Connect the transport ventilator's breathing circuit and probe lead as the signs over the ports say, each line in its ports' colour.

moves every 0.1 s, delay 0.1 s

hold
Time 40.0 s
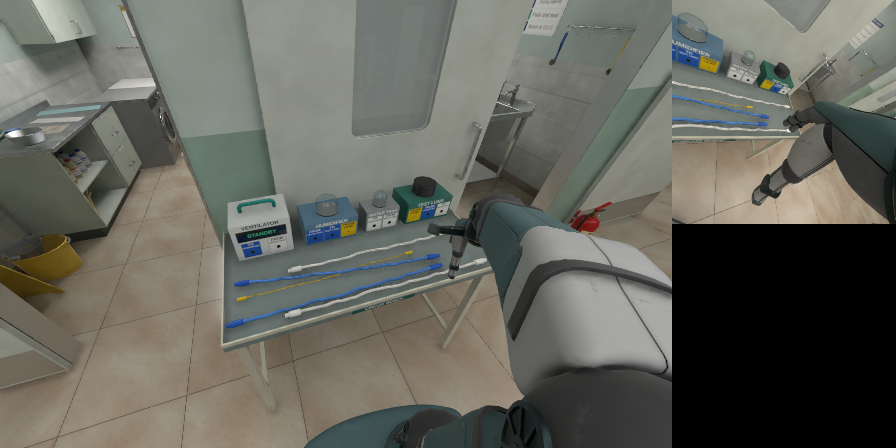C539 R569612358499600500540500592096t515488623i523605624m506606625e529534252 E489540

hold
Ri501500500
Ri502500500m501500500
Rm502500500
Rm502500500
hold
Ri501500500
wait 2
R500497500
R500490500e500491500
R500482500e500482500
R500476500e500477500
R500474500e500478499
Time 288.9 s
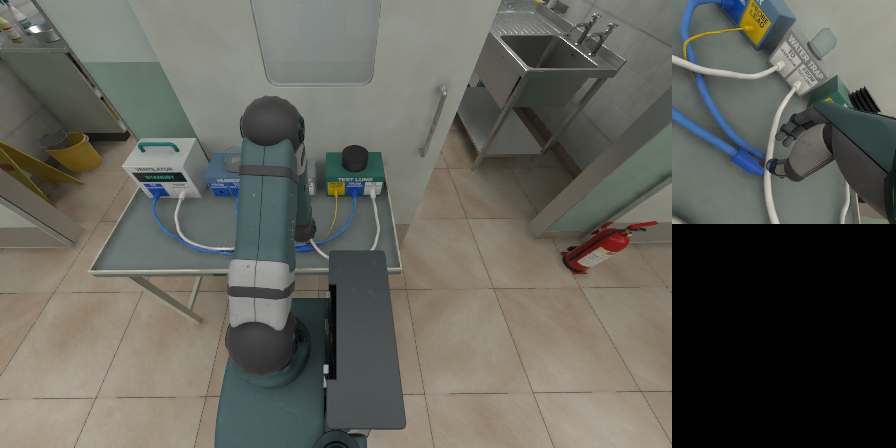C554 R473702384507600498498502600030t515524624i523569625m507570625e473561345 E410554

hold
R498502498502500500500
R495504495505499500500t500504500i500498500m500499500
R493506492508498499500t500502500i500497500m500497500
R491508490510497499500t500504500m500498500
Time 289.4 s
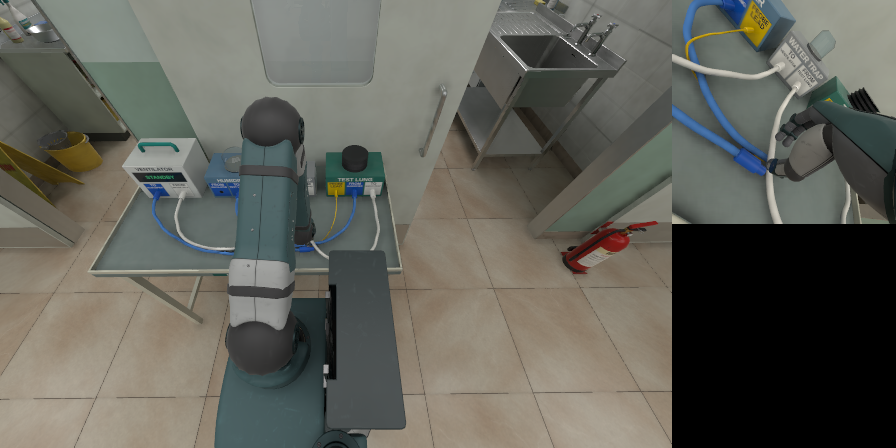C554 R472703383507600501497499600029t515525624i523569625m507570625e473563346 E410554

R490510489511497499500t500500501m500498500
R490512489510497499500t500503500i500498500
R493516491508498499500t500499500i501500500
R495518494505499500500
R498516498i500501500
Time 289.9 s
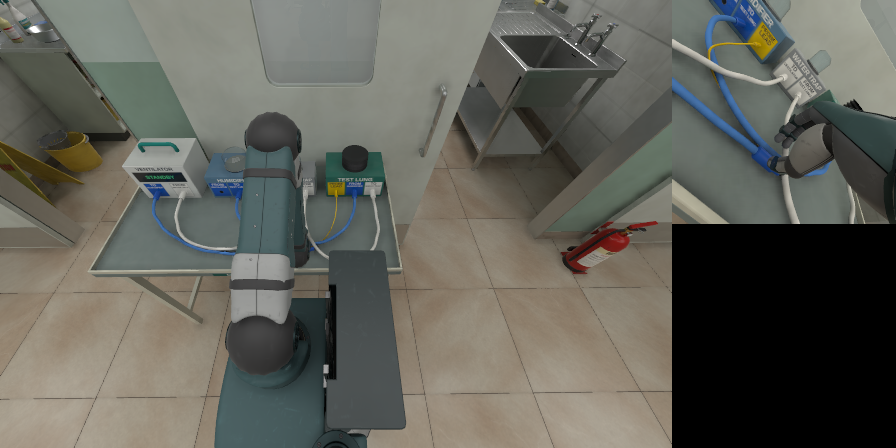C554 R468708378508598519492482598023t515528624i524566625m507567625e471574353 E410554

R499511499
R500505500
hold
R500501500
Rt500505500i500495500m500496500
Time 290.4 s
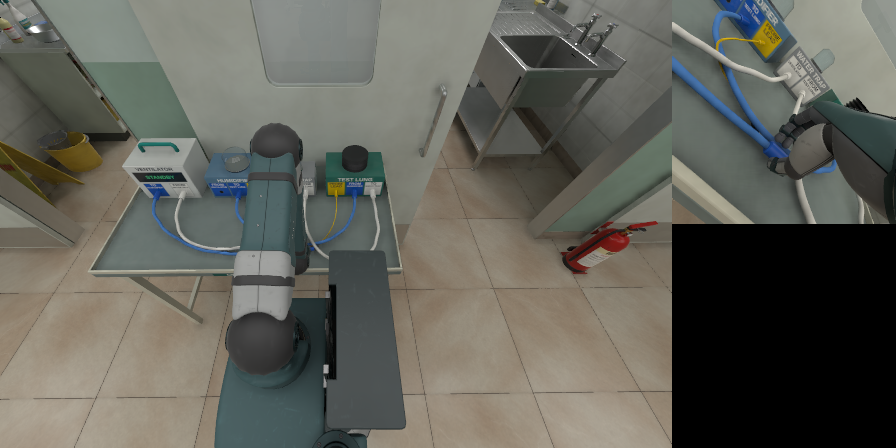C554 R468713378508598521492480598025t515527624i524567625m507567625e470580356 E410554

hold
Ri500495500m500496500
Rt500504500i500498499m500496500
Rt500504500m500496500
Rt500499500m500496500
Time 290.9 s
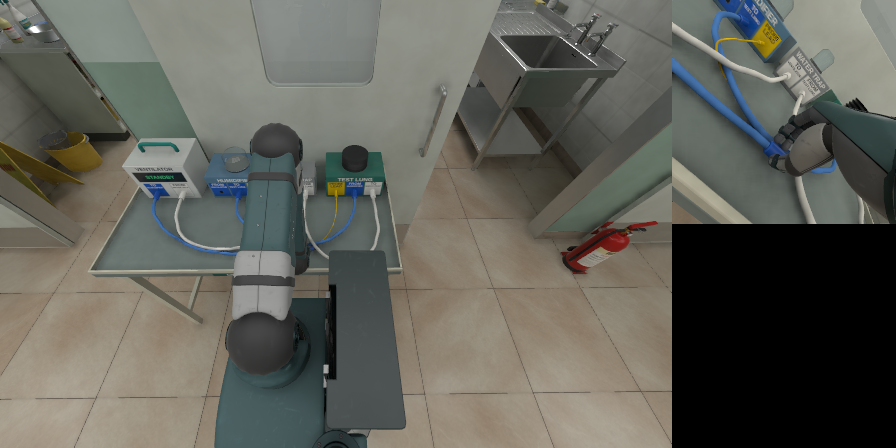C554 R468713378508597521492480598016t515532624i524565626m507561625e470580356 E410554

Rt500502500i500497500m500499500
Rt501507498i499495499m499498499
hold
Ri499495499m500497499
hold
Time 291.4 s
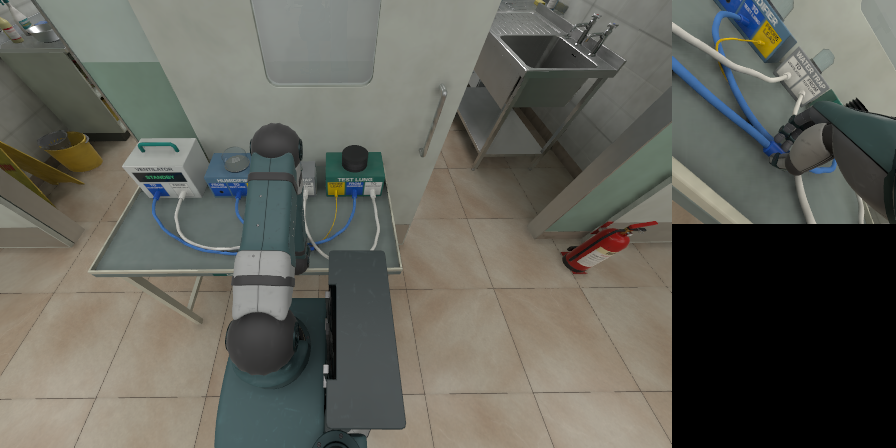C554 R468713378508597521492480598015t515533624i524565626m506561625e470580356 E410554

hold
R500500498
R500499496
R500499495497501500500
R501500496495501501500
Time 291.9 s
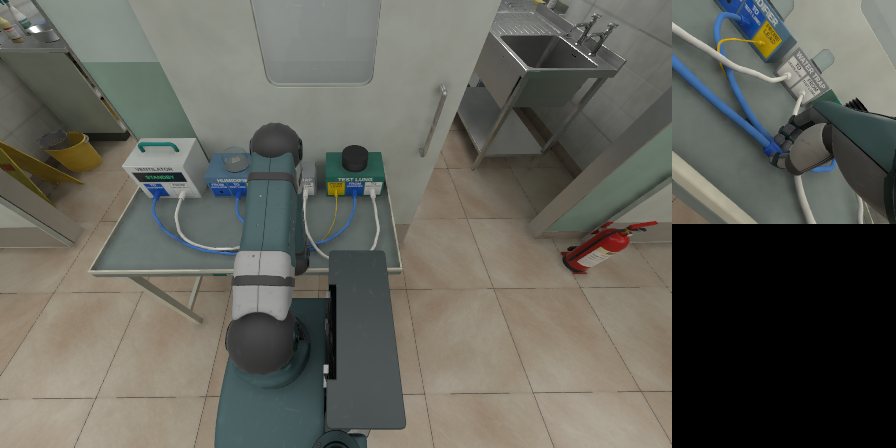C554 R468713377508598520492480598013t515534624i523565626m507560625e470580356 E410554

R501500496494502502500i500495499
R501500496493503503500
R501500496493503503500
R501500495493503502500t500505499
R501501495493503502500
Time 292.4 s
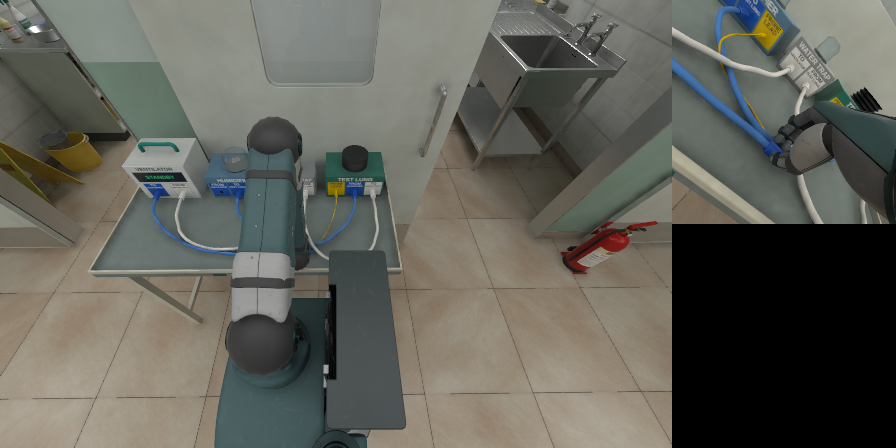C554 R468713375504599510497490599012t516535624i524564626m507560625e470576354 E410554

R501501496492503502500m499496499
R501501497493503502500
R501501497495503502500
R501501497496502501500
R501501498497501501500t500503499m500497499
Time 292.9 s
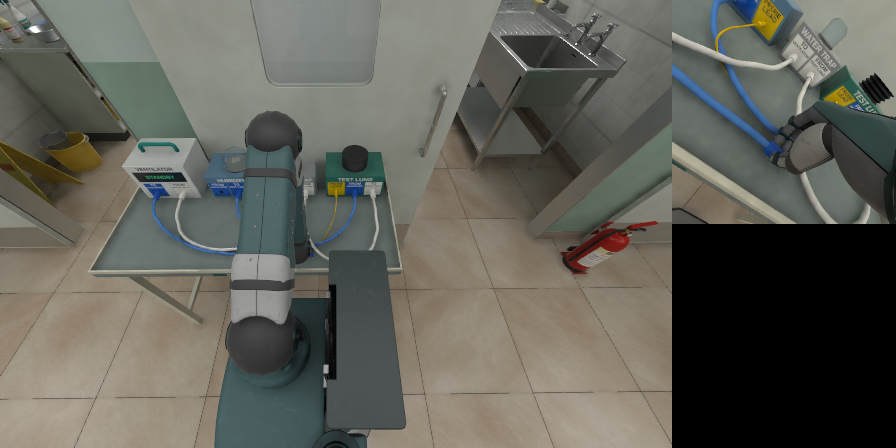C554 R468712372501600499502501600011t515535624i524562625m506561626e471572352 E410554

Rt500501500i500499500m500499500
Rt500499500i500501500m500501500
Rt500497500i500504500m500504500
Rt500495500i500506500m500506500
Rt500490500i500509500m500509500
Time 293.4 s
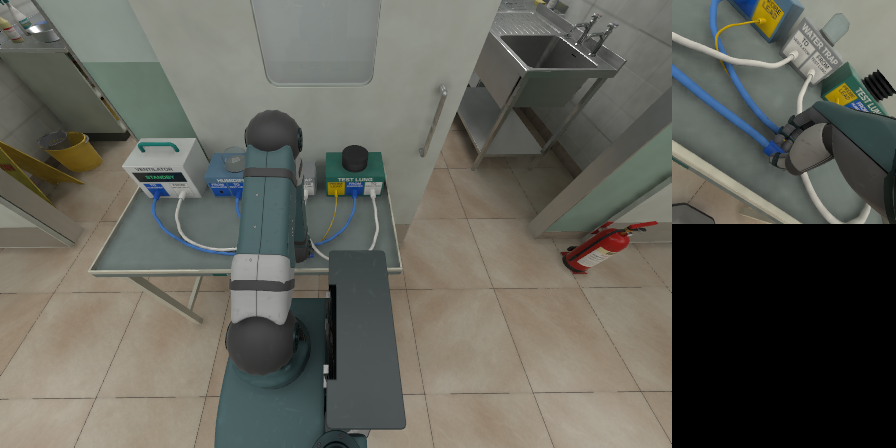C554 R468713372500600497503503600015t515533624i524564625m506563626e471571351 E410554

Ri500505500m500506500
Rt500495500i500502500
Ri500499500
Rm500499500
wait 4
R499500499500498499500t500499501m500501500
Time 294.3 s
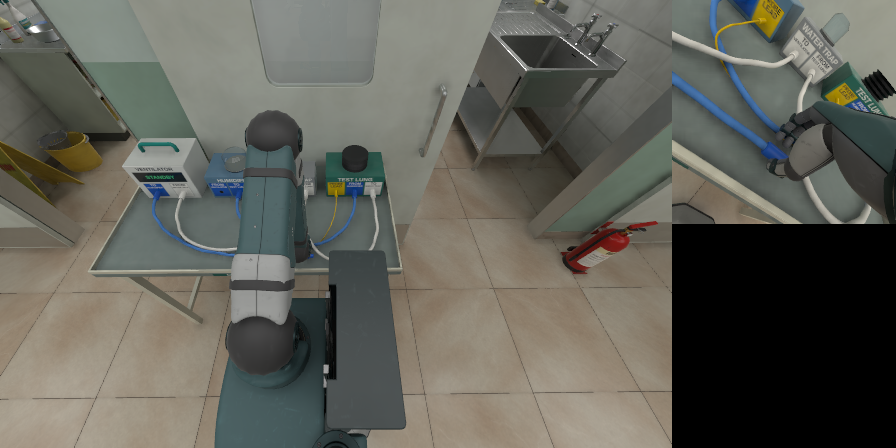C554 R468713372500600497503503600029t515525624i524569625m506569626e471571351 E410554

R499500499501495497500
R498501499501493495500t500499500
R498502499501492495500
R497503499502492495500
R498504498502493495500
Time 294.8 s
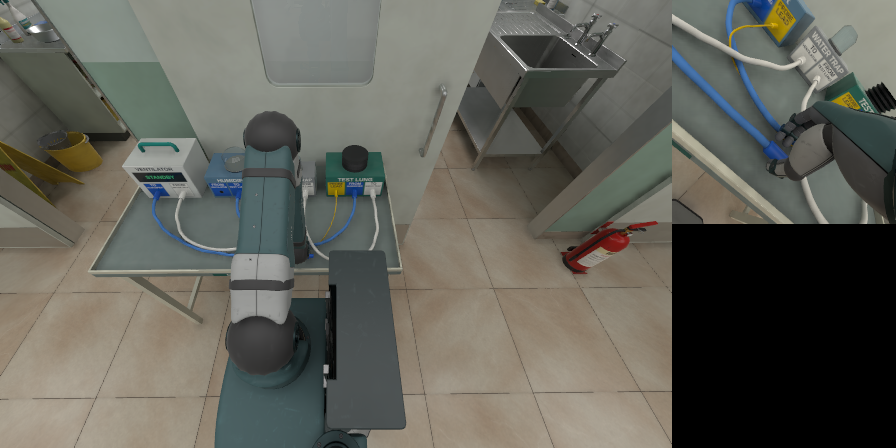C554 R468713372506600498494502600031t515524624i524569625m506570626e470572352 E410554

R498506498501495497500
R499506500500497498500t500505500i500495500m500494500
R499505500
R500503499i500494500m500494500
Rt500504500i500494500m500493499
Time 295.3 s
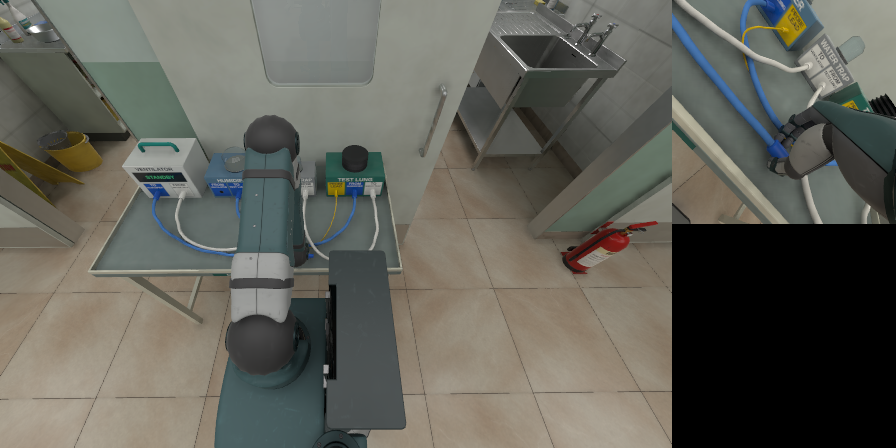C554 R467715372511599501486500599024t515527624i524565626m506568626e469575353 E410554

R501503499t500501500i500494500m500493499
Rt500499500i500500499m500493499
Rm500494500
Rt500502499i499497499m500499499
Rt501514496i499491498m500495497
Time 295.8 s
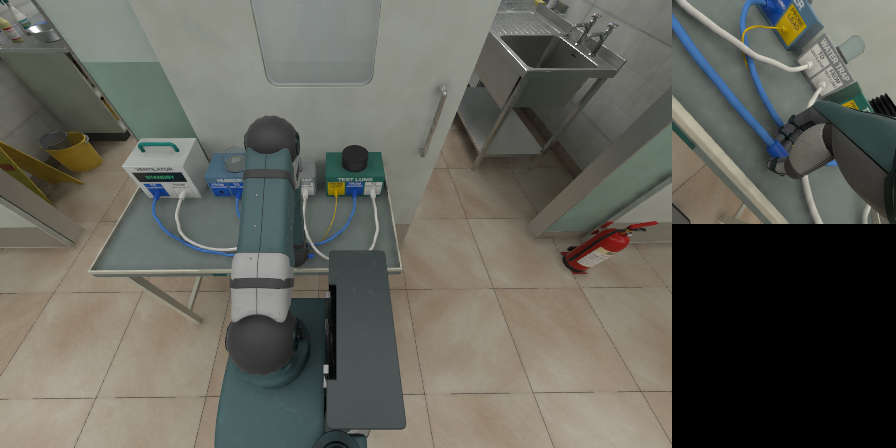C554 R467716372511599501486500599020t515526625i524564625m506560626e469575353 E410554

Rt502525492i498485496m499490494
Rt503532488i497483494m499486493
hold
Rt503530488
hold
hold
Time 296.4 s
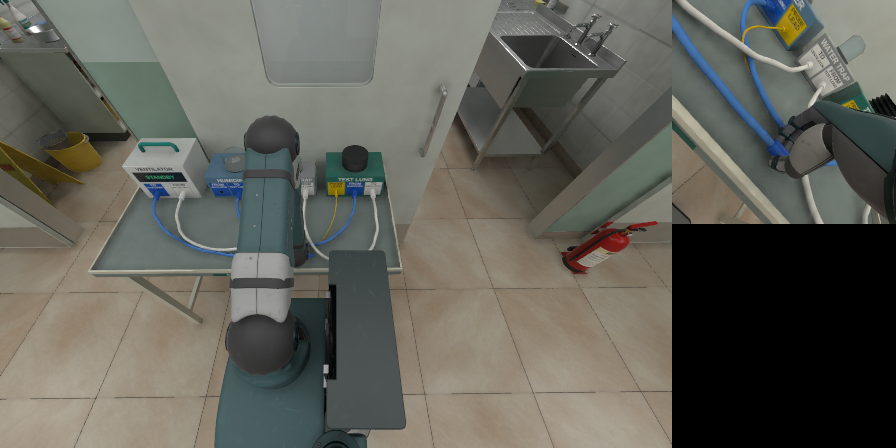C554 R467716372511599501486501599016t515530624i523561625m506560625e469575354 E410554

R501497499
R501491500
R501481502
R501472503
R501461504
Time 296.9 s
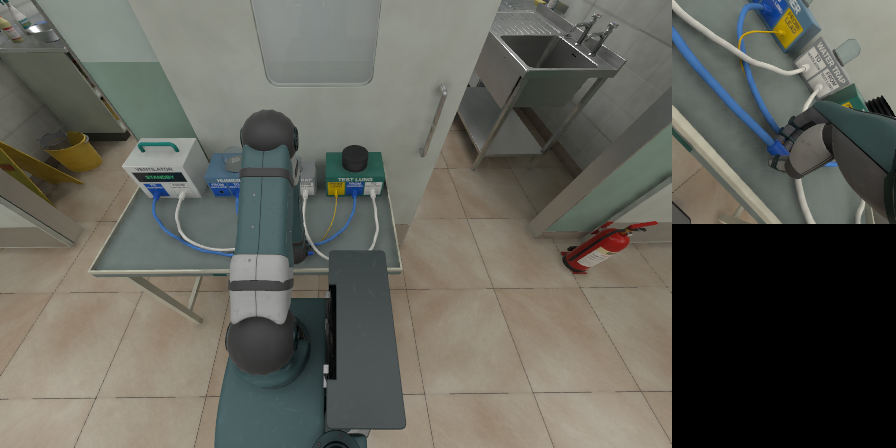C554 R467710372511599501486501599015t515530624i523561625m506560625e469571351 E410554

R500454505
R500449510
R500450518
R500459531
R500472544
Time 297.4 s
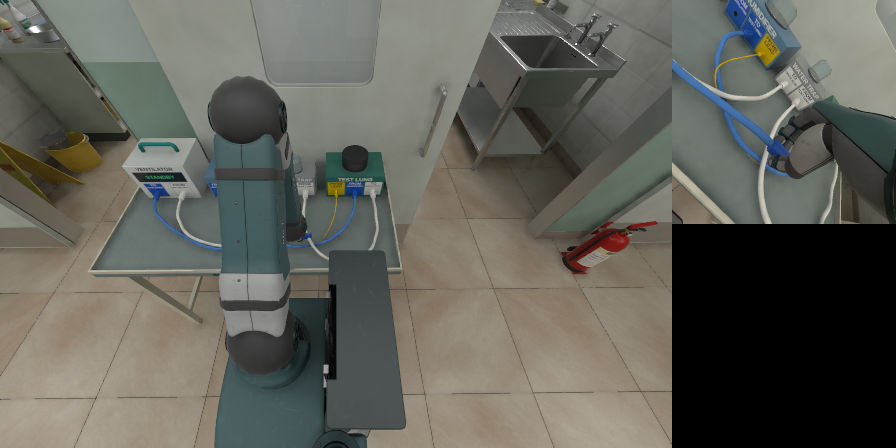C554 R468686378511599501486501599015t515530624i523561625m506560625e469549333 E410554

R499485551
R499494551
R499499544
R499500536
R499500526
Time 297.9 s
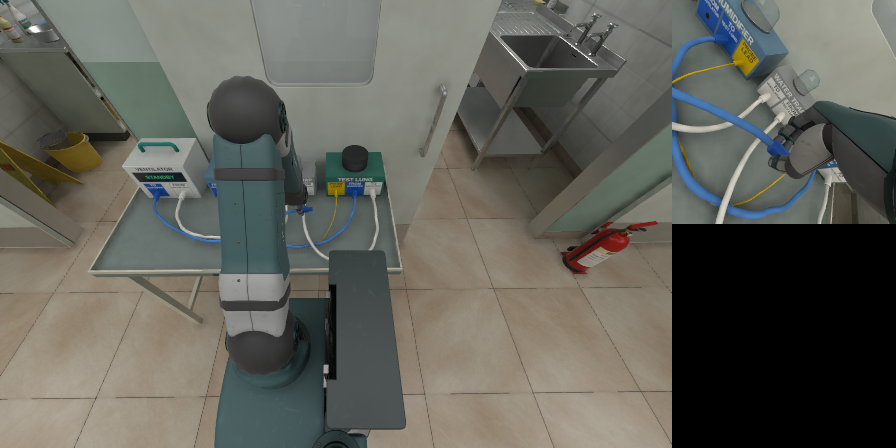C554 R467681402511599500486502599015t515530624i523561625m506560625e469549333 E410554

R499500517
R500500508
R500499502501500500500
hold
hold
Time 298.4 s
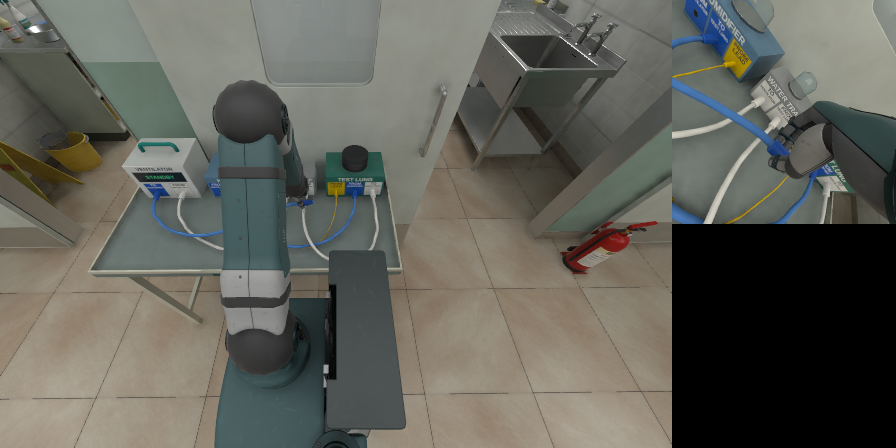C554 R467681408511599501486501599015t514530624i523561625m506560625e469551336 E410554

hold
B505500500
B515500500
Rt504529489i498483494m500487495 B527500499
B537500499
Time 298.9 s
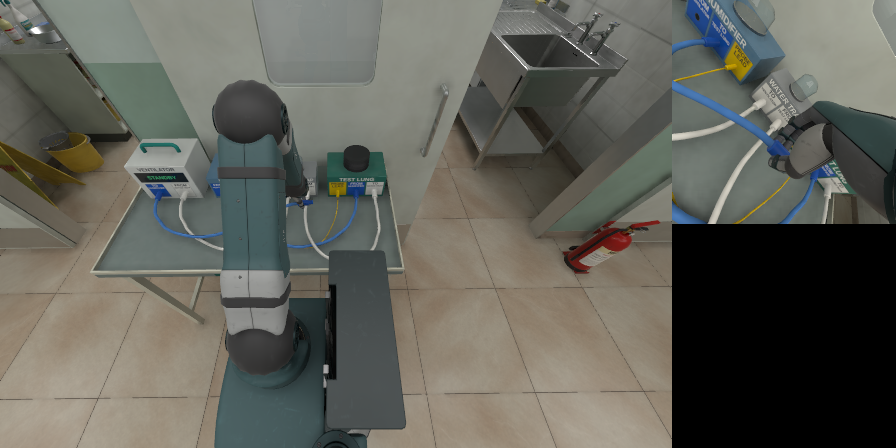C554 R467681408511599501486501599015t514530624i523561625m506560625e469551336 E410554

B546500499
B554500499
B562500499
B567500499
B570500499
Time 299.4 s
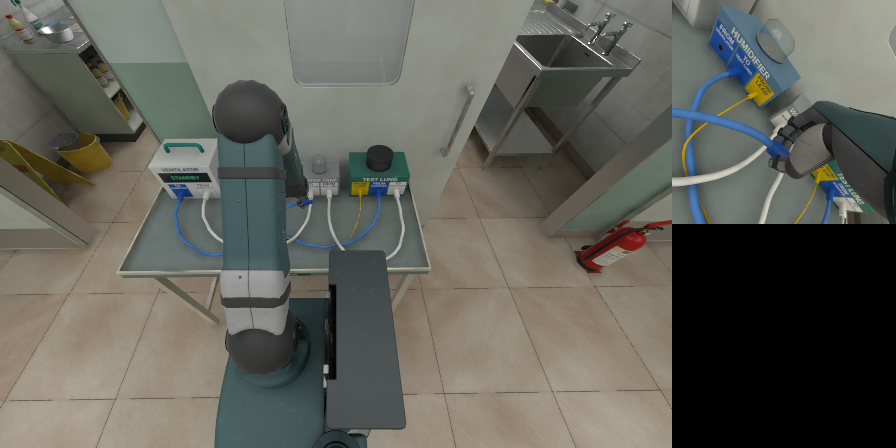C554 R467681408511599501486501599015t514530624i524560625m507560625e472551336 E410554

Rm498486493 B570500499
B570500499
B568500499
Rt507530488 B564500499
R500500500 B558500499
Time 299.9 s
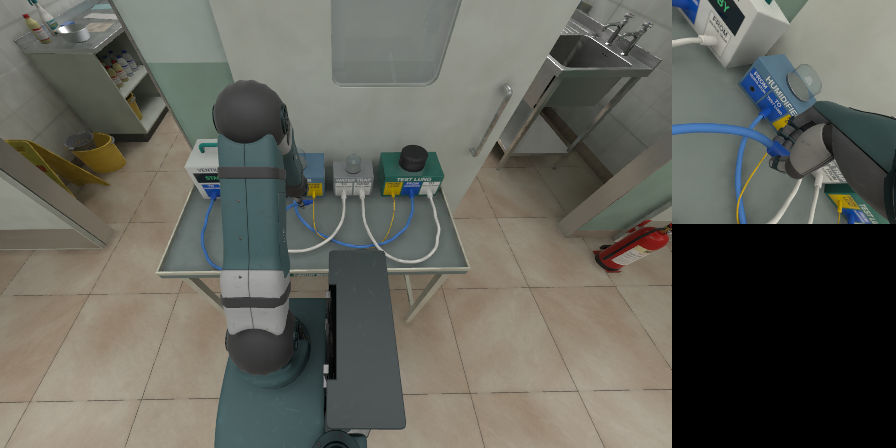C554 R468681408511599501486501599015t513530624i524560625m507560625e473551336 E410554

B551500499
B542500500
B532500500
B521500500
B510500500
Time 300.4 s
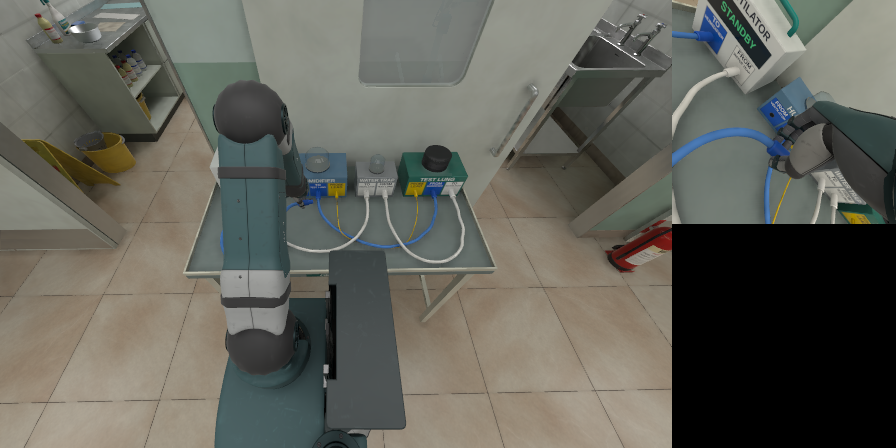C554 R468681408512599501486501599015t514530624i524560625m507560625e471551336 E410554

hold
hold
hold
hold
hold
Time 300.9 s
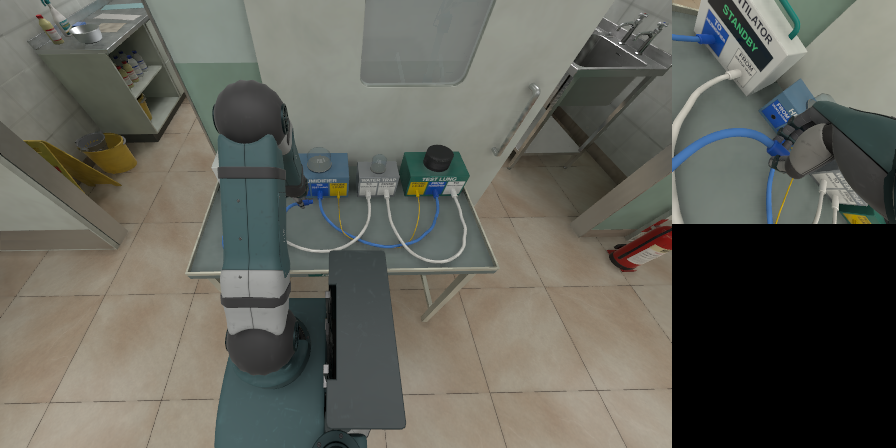C554 R467681408511599501486501599015t514529624i524560625m507560625e469551336 E410554

hold
R500500500499499499500
R499501501499497498500t508530488i497483493m499487494
R498501503498495497500
R497502504497493495500
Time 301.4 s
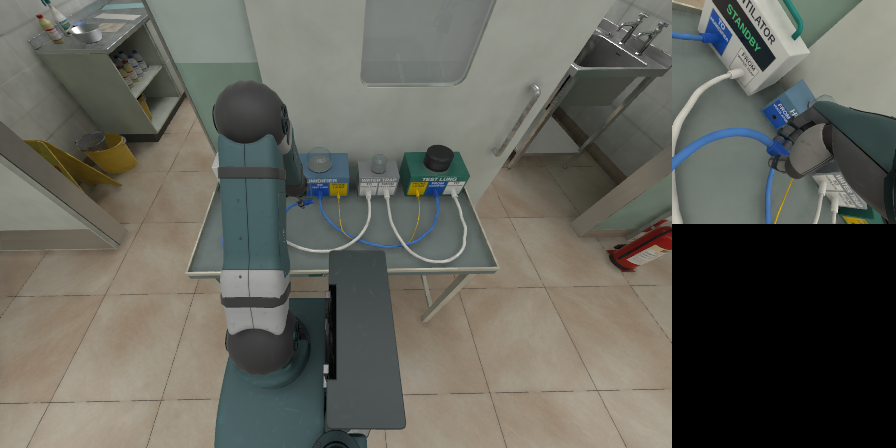C554 R467681408513599500483502599015t515529624i524560625m507560625e469552336 E410554

R496502505496490494500
R496503505495487493500
R496503506494486492500
R496504506494485492500
R495504506494484492500
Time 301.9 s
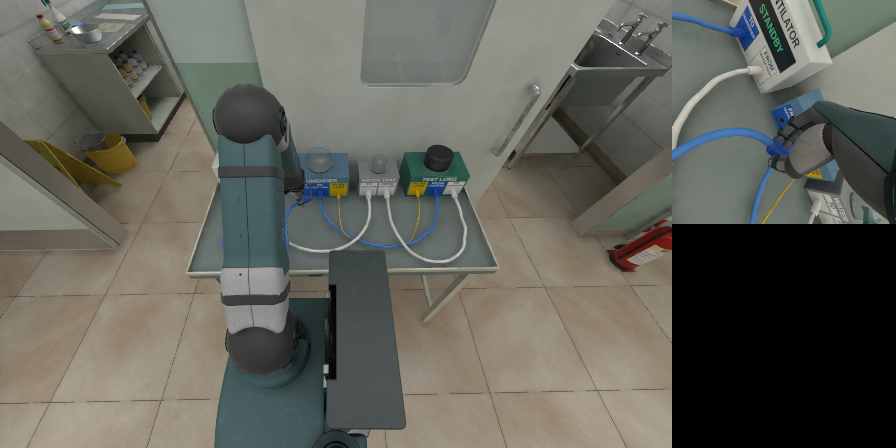C554 R466682411526596496464514592015t515529624i524560625m507560625e468554338 E410554

R495504506494484492500
R495504506494484492500
R496504507494484493500
R496505507494484493500
R496505506494484493500
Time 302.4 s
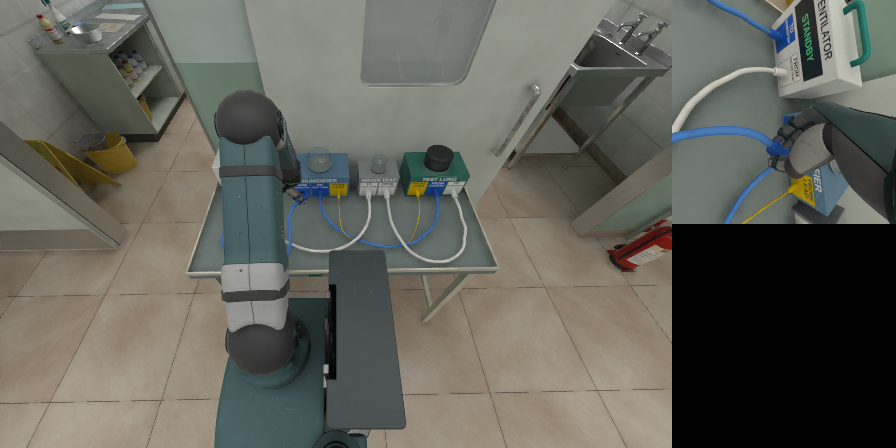C554 R465684414540592495444528578015t515529624i524560625m507560625e466558342 E410554

R495505506494483494500
R495505507495483494500
R496506507495483494500
R497507507494483494500
R496508507494483495500
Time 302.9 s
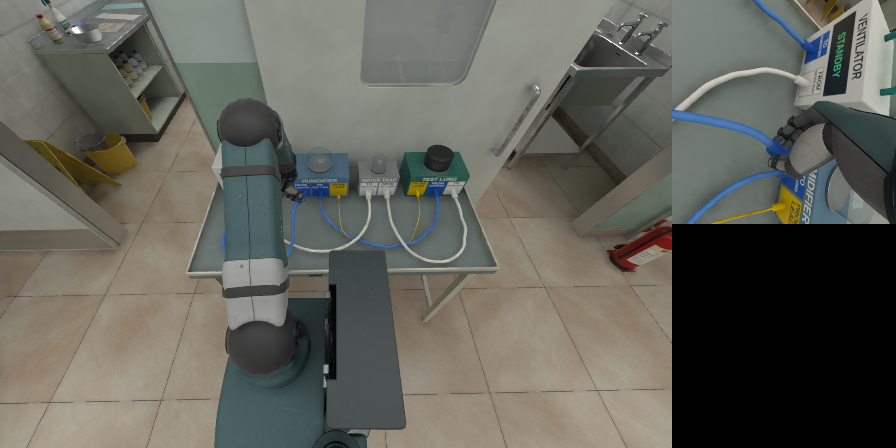C554 R463687418552585501427544552015t515529624i524560625m507560625e464563346 E410554

R496508507494484495500
R496509507494483495500
R497509508494483496500
R497511509494483496500
R497514510494483496500
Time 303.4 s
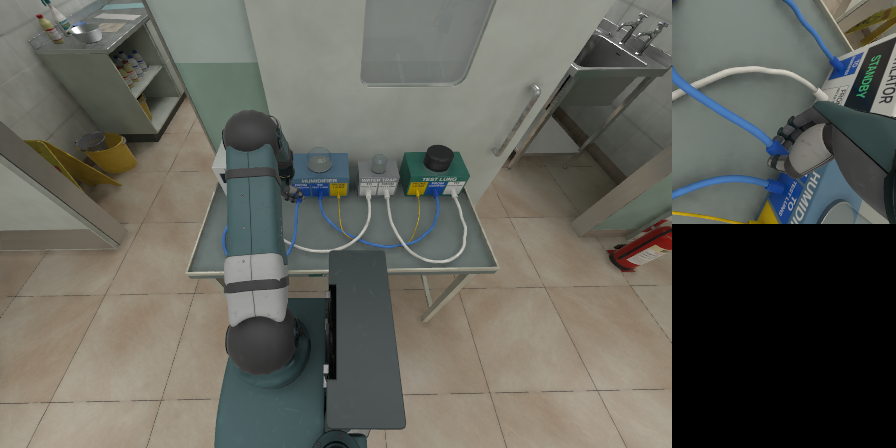C554 R462692422558581508420555523015t516529624i524560625m507559625e462571351 E410554

R497518511494483497500m499489495
R497522512495485497500
R498525513497490498500
R499526512499494499500
R500521509
